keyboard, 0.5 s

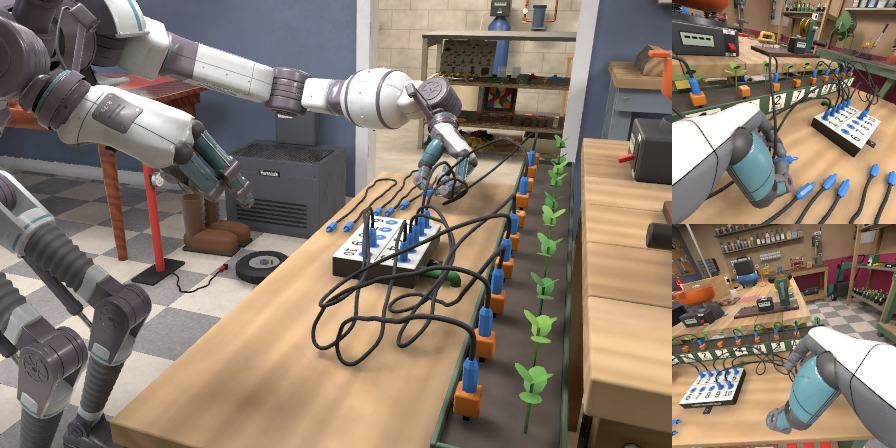R -148 213 662, 39 76 52, 81 -1 -59, 50, tips 21 9 154, 21 106 155, 9 55 93. L 190 379 1115, -47 76 -45, -69 0 73, 0, tips 24 -43 133, 27 -69 136, 8 -55 79. Base. Camera 409, 0 37 93, 100 0 0

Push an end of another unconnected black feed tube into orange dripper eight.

R> x1 L> d10 r41 s4 i1 e1 l3 thumb 0 -2 -1 index 0 2 -1
